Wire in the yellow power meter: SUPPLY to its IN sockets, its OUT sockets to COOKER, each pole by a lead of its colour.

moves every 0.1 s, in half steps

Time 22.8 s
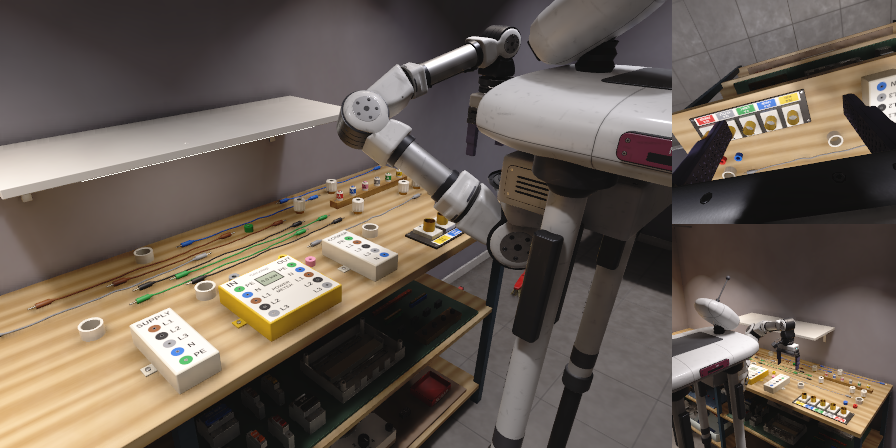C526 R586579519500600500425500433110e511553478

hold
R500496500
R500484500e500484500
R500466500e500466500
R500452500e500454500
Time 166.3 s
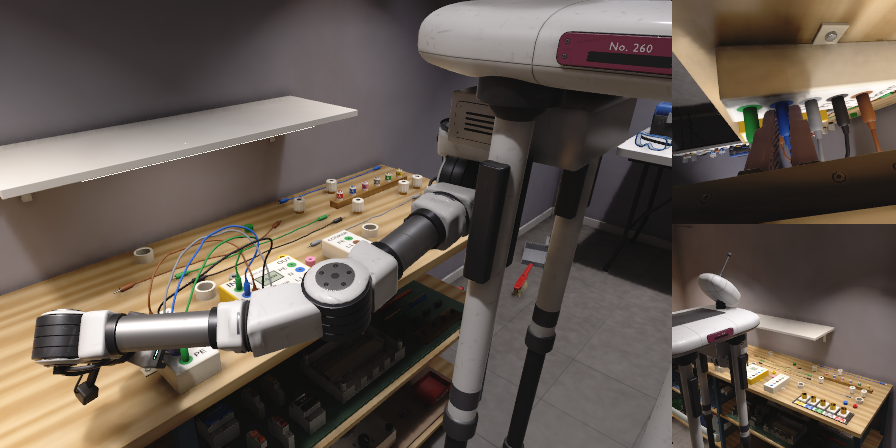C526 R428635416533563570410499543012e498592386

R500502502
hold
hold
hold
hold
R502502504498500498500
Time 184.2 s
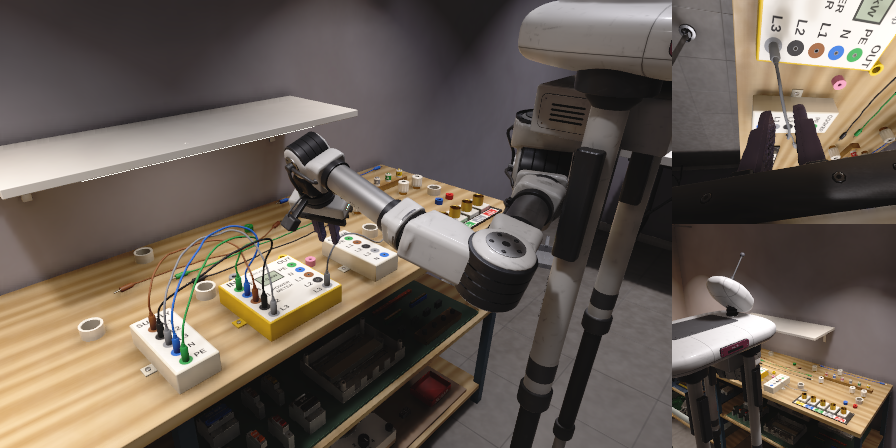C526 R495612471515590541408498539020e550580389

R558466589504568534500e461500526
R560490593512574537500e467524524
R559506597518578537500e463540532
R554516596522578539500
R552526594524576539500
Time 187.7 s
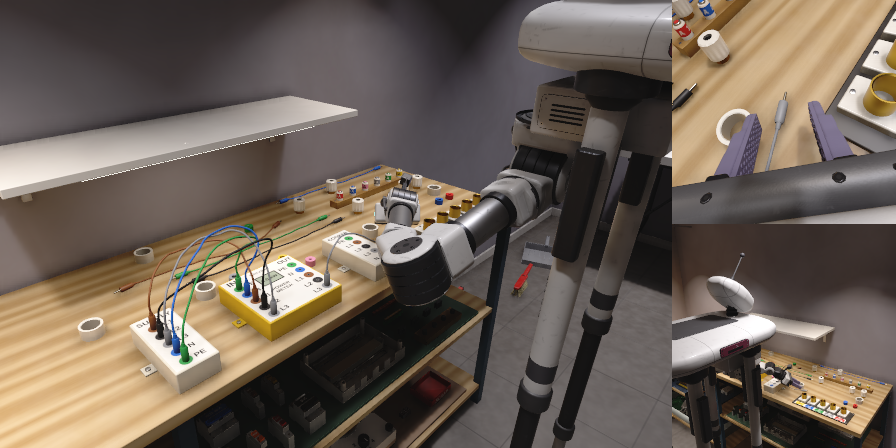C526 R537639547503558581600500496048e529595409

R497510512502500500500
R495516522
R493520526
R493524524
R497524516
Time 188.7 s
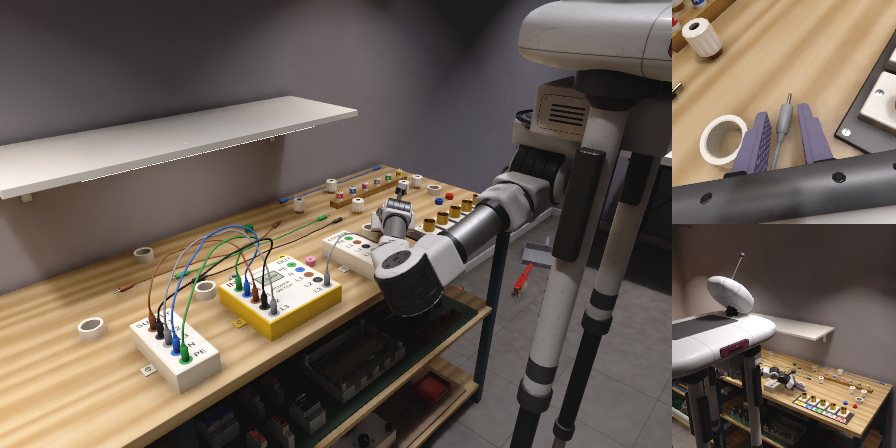C526 R535648554504557582600500496028e527604416

hold
R500500500502500498500
hold
R500500500500500500500
hold
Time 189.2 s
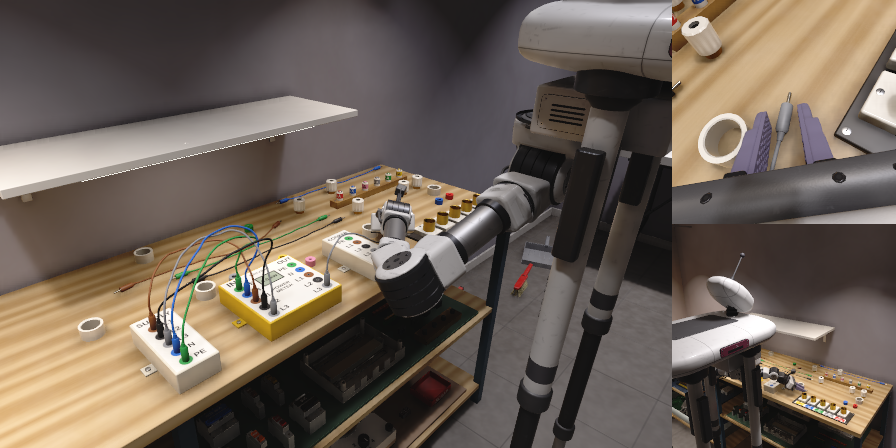C526 R535648554504557582600499496028e528604416

hold
R500502500
hold
R500502500
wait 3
R500502500
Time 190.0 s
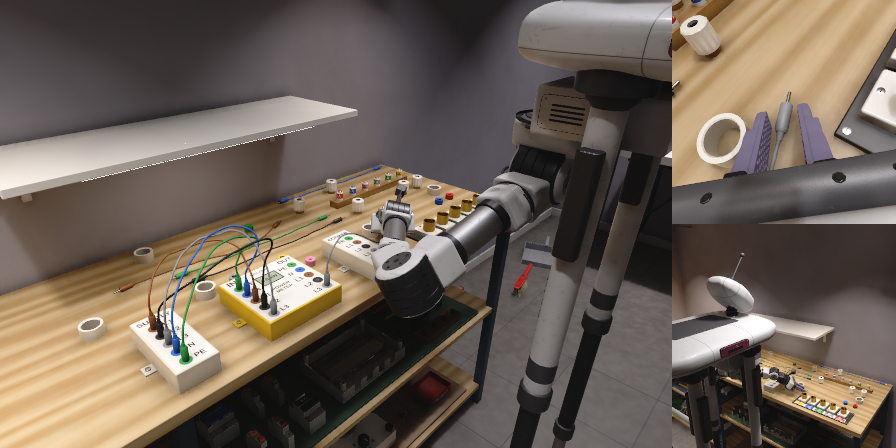C526 R535648554504557582600499496028e528605416

R500504500
hold
hold
R500502500500500500473
hold
hold
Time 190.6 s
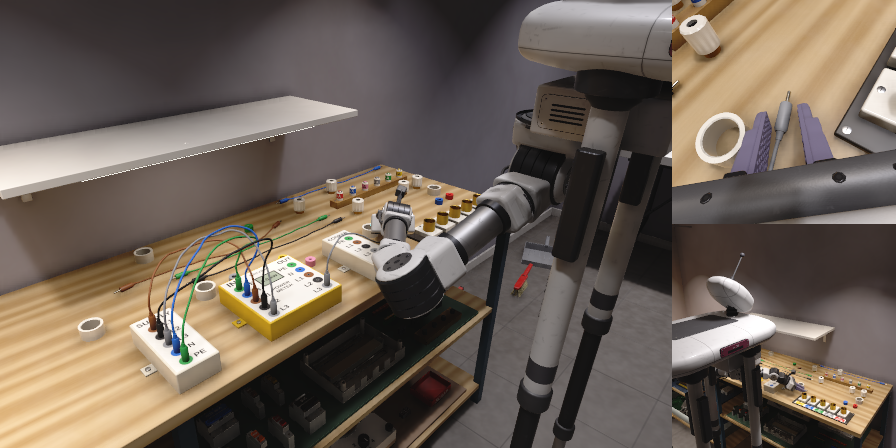C526 R535649554504557582600500496028e528605416

hold
hold
hold
R502498500498500500500
R500476500496500502500
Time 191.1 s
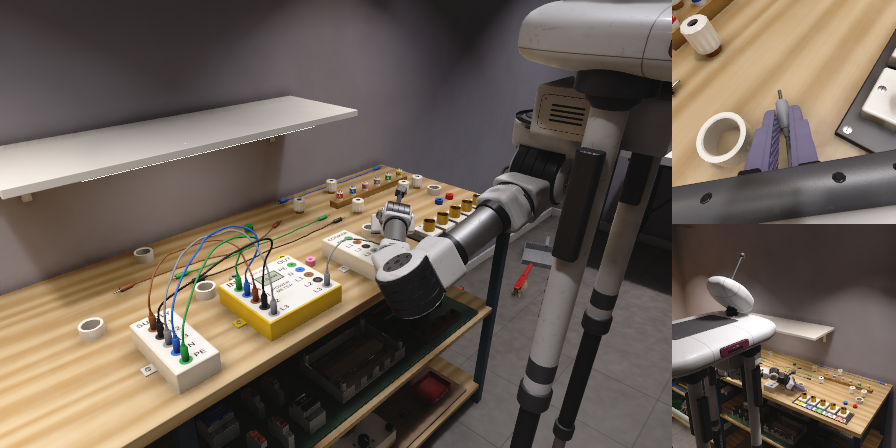C526 R535649554504557582600500496012e528605416

R496448498490502506500e474450509
R490426490477504515500e453402524
R483416483463506526500e442360541
R483426471451510530500
R484444457443512531500
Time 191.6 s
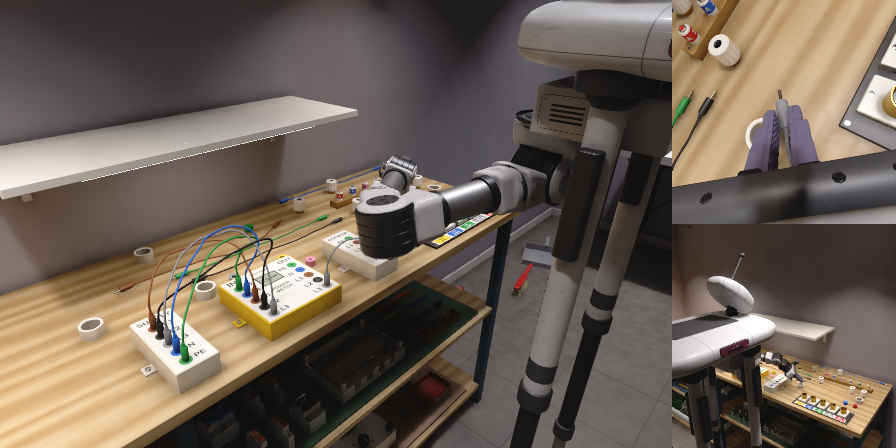C526 R532631550496576565598514489012e517577424

R486464447439514531500
R487478439437516529500
R487488435437516525500e501396568
R485492433435516521500e495442566
R487496431435516519500e487480567
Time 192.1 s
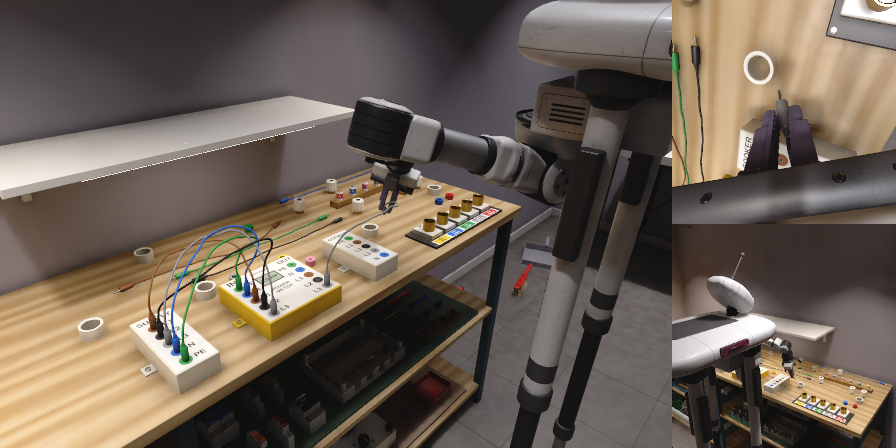C526 R530624536482596522591525467012e515546440

R487500431435514517500e483498569
R487504429435514513500e483512567
R485506429434512509500e487508563
R481510431442510507500e494496550
R477514435454508504500e497496528
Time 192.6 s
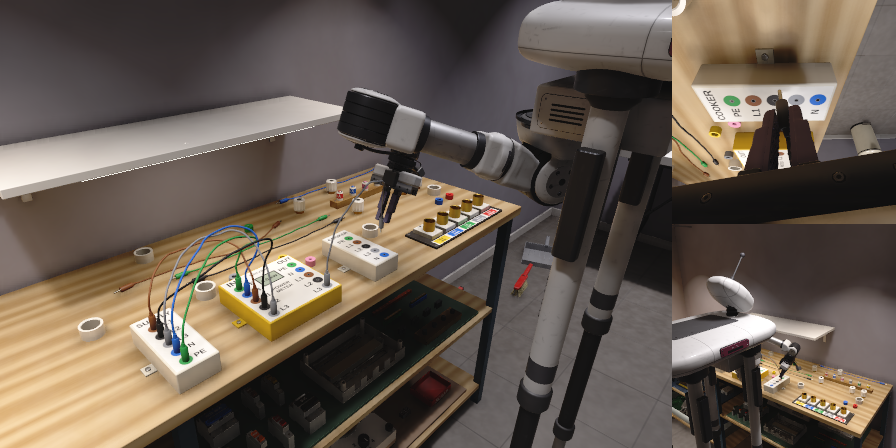C526 R526624516469589466582507443012e512546456

R476520447472504501500e498504502
R478522461486502501500e499504488
R485514479
hold
hold
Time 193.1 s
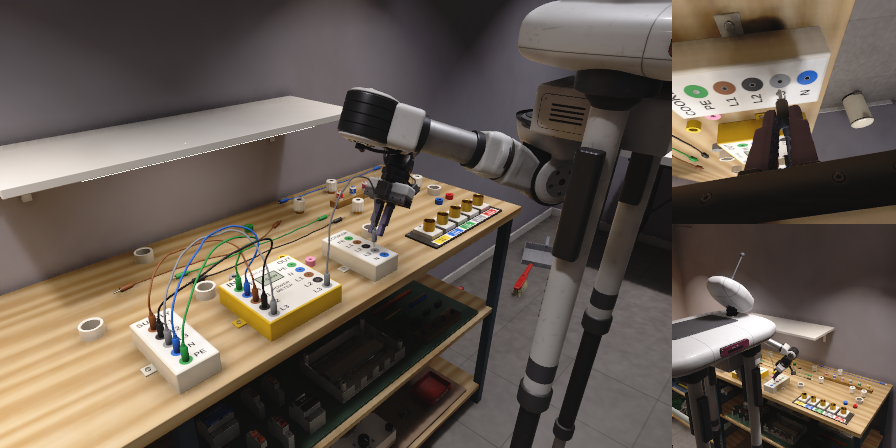C526 R521628507467583455581500441012e512546455

hold
hold
hold
hold
hold
R502502500
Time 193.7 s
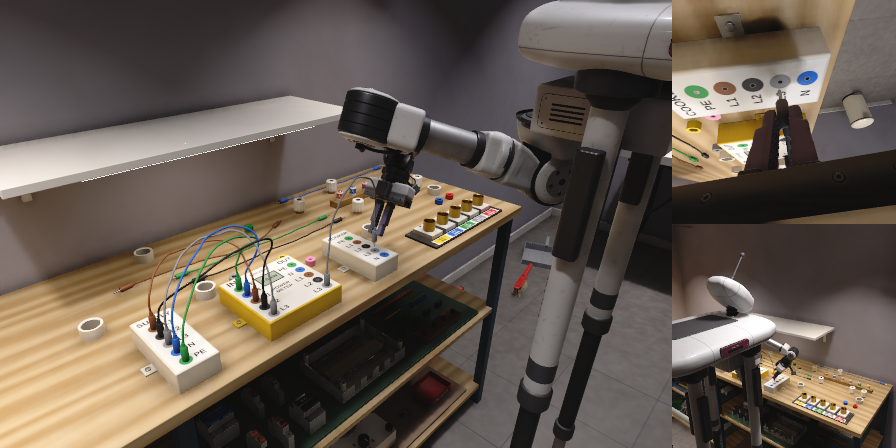C526 R522628508467583455581500441012e512546455

R504504500
R504508502
R502508502
R500510500
R500510500
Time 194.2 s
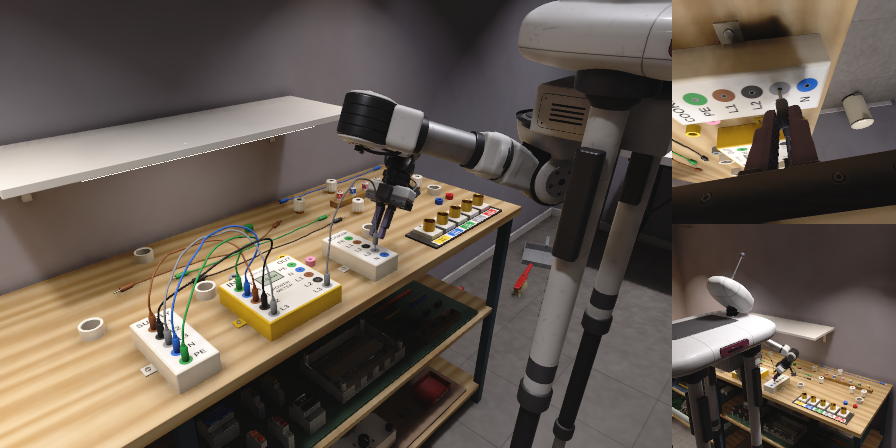C526 R522630508467583455581500441012e511547456

R500508500
R500508500
R500510500
R500512500
R500510500
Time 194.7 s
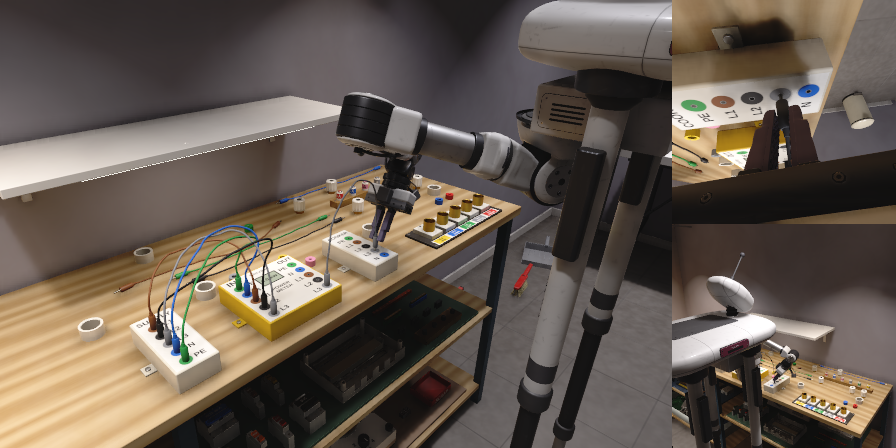C526 R522632508467583455581500441012e511548457

hold
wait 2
R500504500
R500508500
R500512500
R500516500
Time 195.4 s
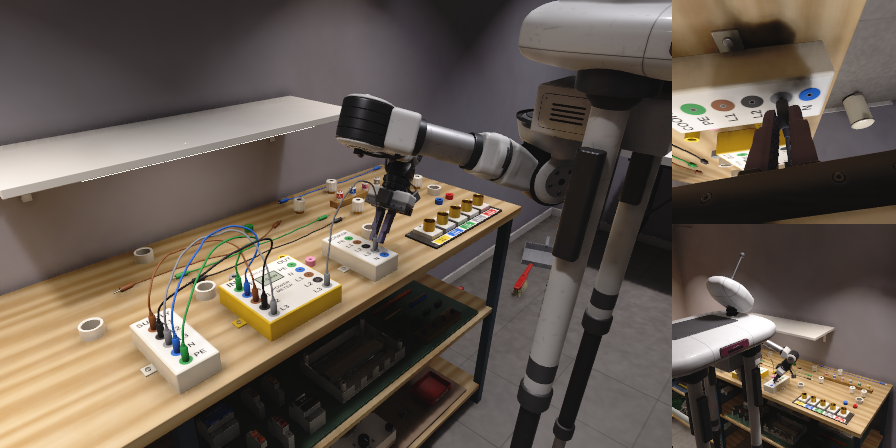C526 R522633508466582454581500441012e511549457

R500518500
R500522500
R500522500
R502524500
R502528500
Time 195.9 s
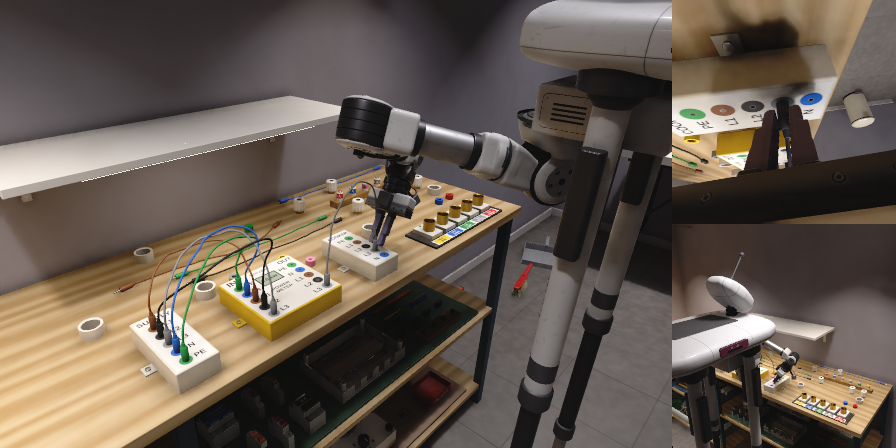C526 R522635508465582454581501441012e510550459

R498500500500500498500
R500496500502500496500
R500496500
hold
hold
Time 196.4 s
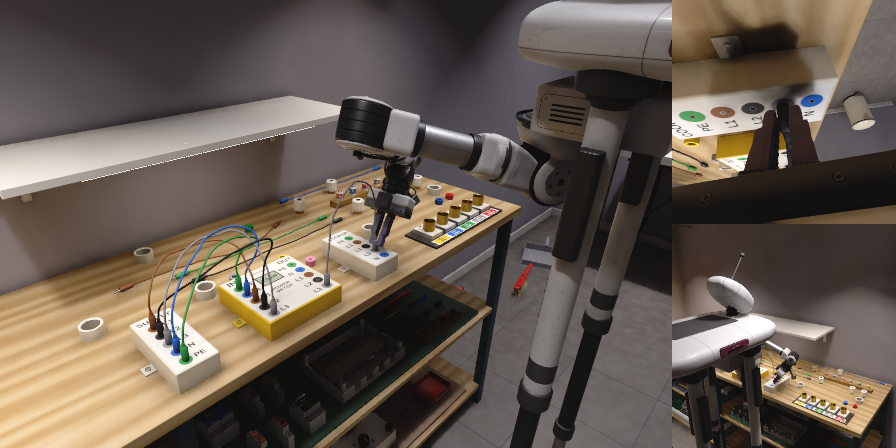C526 R522635508467583455581500441012e510550458

hold
R502496500500500498500
R502494500
hold
hold
R500500500500500500500
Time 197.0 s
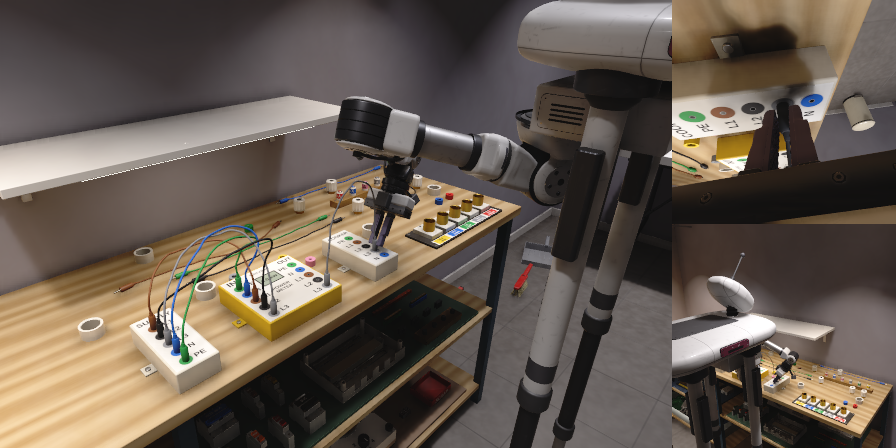C526 R522635508467583455581500441012e510550457

hold
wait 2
R502500500500500500510
R500500500500500500508
hold
hold
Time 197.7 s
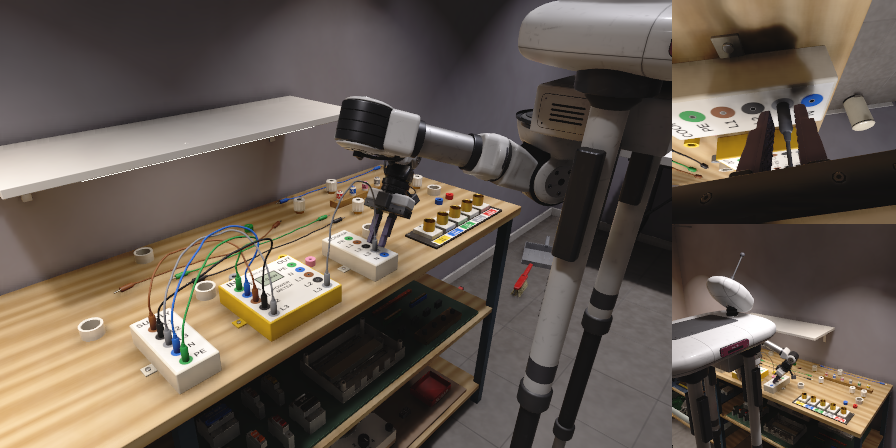C526 R522635508467583455581500441022e510550457

hold
hold
R504492504
R511472514
R513460523500496502500
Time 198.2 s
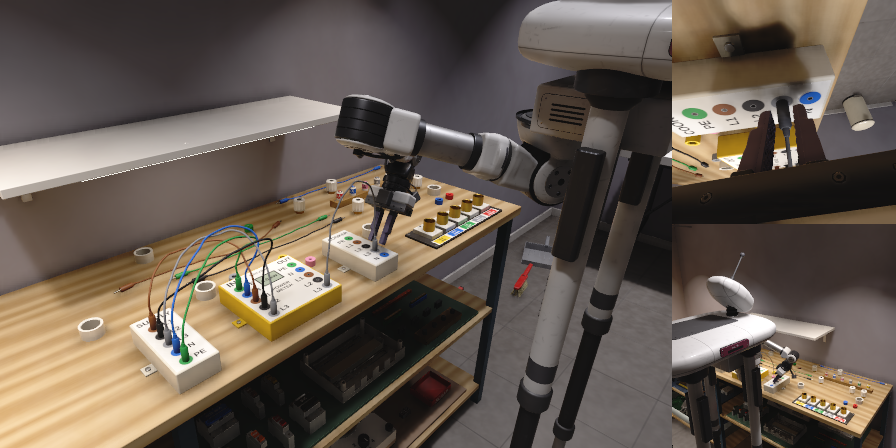C526 R523632509467583455581500441020e511549458

R508466534502492508500
R490478543505482516500
R464488554509470528500
R441494561516458539500
R421500562520450551500
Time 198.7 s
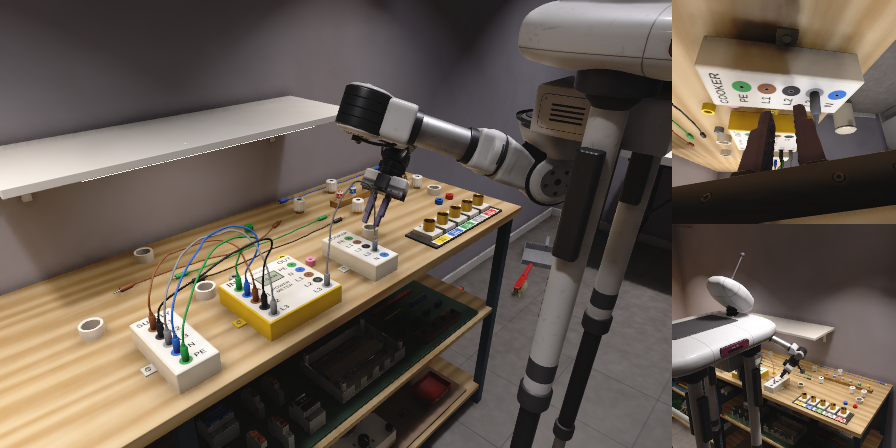C526 R517627521462579453590520460020e511546470

R406502554525448557500
R400504543529446559500
R395506527533446561500
R392508509535448560500
R392508493539450558500
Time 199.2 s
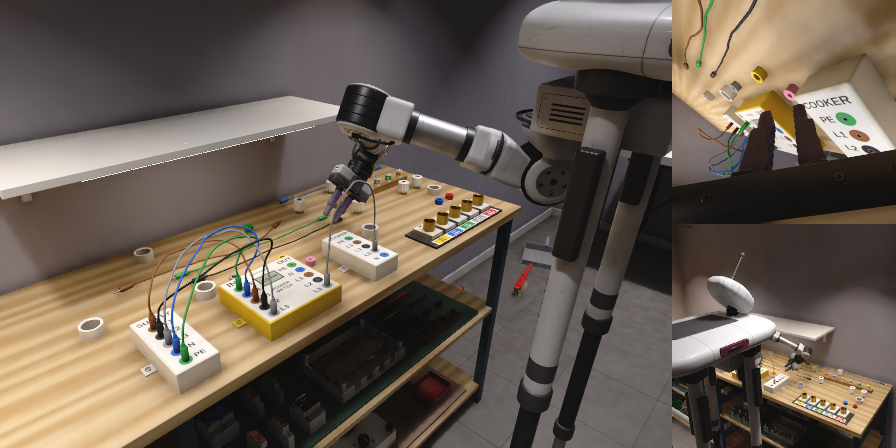C526 R491628531447568449572568515020e511549480

R391508481541450558500
R393508471543450558500e489528474
R394510461543452556500
R394510451545452554500
R397510445546454552500
